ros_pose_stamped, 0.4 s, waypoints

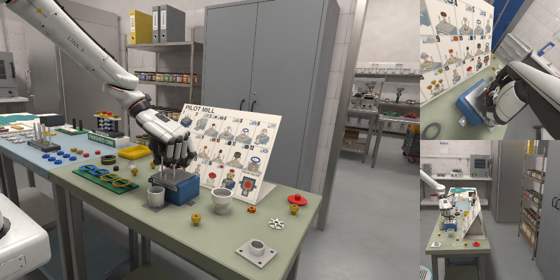R 522 -147 97, 10 -2 -100, 35 -94 5, 7, tips 23 46 154, 25 85 156, 9 64 89, -14 61 80, -31 59 72. Base. Camera 3 -631 371, 80 55 -25, 57 -82 5
pose: {position: {x: 0.5220, y: -0.1468, z: 0.0966}, orientation: {x: 0.983, y: 0.177, z: 0.045, w: 0.018}}
gripper: {position: 0.0066}
thumb: {thumb_x: 0.0233, thumb_y: 0.0463, thumb_z: 0.1544}
index: {index_x: 0.0253, index_y: 0.0848, index_z: 0.1559}
middle: {middle_x: 0.0090, middle_y: 0.0636, middle_z: 0.0894}
ring: {ring_x: -0.0143, ring_y: 0.0609, ring_z: 0.0796}
little: {little_x: -0.0314, little_y: 0.0591, little_z: 0.0724}
base: {forward: 0.0000, left: 0.0000, turn_left: 0.000}

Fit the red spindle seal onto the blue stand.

pose: {position: {x: 0.5205, y: -0.1463, z: 0.0784}, orientation: {x: 0.983, y: 0.177, z: 0.044, w: 0.017}}
gripper: {position: 0.0000}
thumb: {thumb_x: 0.0274, thumb_y: 0.0669, thumb_z: 0.1457}
index: {index_x: 0.0286, index_y: 0.0659, index_z: 0.1467}
middle: {middle_x: 0.0090, middle_y: 0.0635, middle_z: 0.0896}
ring: {ring_x: -0.0142, ring_y: 0.0615, ring_z: 0.0789}
little: {little_x: -0.0308, little_y: 0.0591, little_z: 0.0724}
base: {forward: 0.0001, left: -0.0001, turn_left: 0.000}
